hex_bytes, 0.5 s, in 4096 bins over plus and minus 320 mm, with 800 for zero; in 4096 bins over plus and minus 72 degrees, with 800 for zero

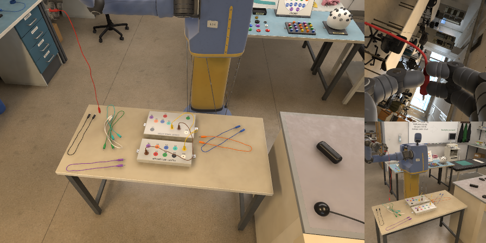R -515 458 979, 47 21 -86, 33 -94 -5, 1, tips 0 -13 159, 15 10 160, -15 12 161. Base. Camera 1249, 0 77 64, 100 0 0

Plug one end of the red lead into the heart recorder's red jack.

800800800800800800FFF800800800800800800800800800800800800
